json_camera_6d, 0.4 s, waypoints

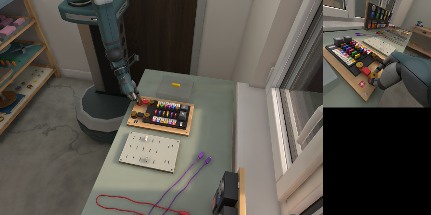R -111 -41 1115, 43 61 67, 3 73 -68, 9, tips 15 30 124, 15 63 125, 7 44 63. Base. Camera 1533, -1 -68 -73
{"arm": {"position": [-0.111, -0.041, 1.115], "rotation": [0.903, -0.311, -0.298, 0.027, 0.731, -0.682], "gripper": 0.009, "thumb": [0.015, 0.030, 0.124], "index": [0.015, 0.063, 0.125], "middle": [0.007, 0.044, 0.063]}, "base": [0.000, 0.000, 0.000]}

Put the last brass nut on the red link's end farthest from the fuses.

{"arm": {"position": [-0.111, -0.040, 1.116], "rotation": [0.910, -0.316, -0.269, 0.053, 0.732, -0.680], "gripper": 0.012, "thumb": [0.015, 0.028, 0.124], "index": [0.015, 0.065, 0.125], "middle": [0.007, 0.044, 0.064]}, "base": [0.000, 0.000, 0.000]}
